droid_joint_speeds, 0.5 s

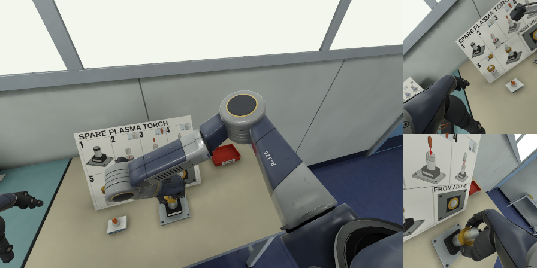R joints -7 100 -112 86 85 -102 153, 430 -4 105, 0 1 -100, 46 -89 0, 37, tips 15 20 125, 24 72 126, 7 72 126, -10 40 66, -21 39 60. L joints 85 61 -54 126 66 -101 20, 379 334 212, 0 0 -100, -100 0 0, 96, tips 15 12 123, 21 -106 124, 4 -106 125, -13 -107 122, -28 -104 102. Torso joints 543. Base. Camera 116 -22 616, 75 -21 -63, -27 -96 0

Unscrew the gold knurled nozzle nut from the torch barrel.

[0.02, 0.01, 0.00, 0.05, -0.04, 0.03, -0.06, 0.80, 0.007, 0.060, -0.027, -0.005, -0.024, -0.011, -0.001, -0.024, -0.013, 0.000, 0.000, -0.011, 0.001, 0.002, -0.010, 0.00, 0.00, 0.00, 0.00, 0.00, 0.00, 0.00, 0.00, 0.000, 0.000, 0.000, 0.000, 0.000, 0.000, 0.000, 0.000, 0.000, 0.000, 0.000, 0.000, 0.000, 0.000, 0.000, 0.000, 0.000, 0.000, 0.000]
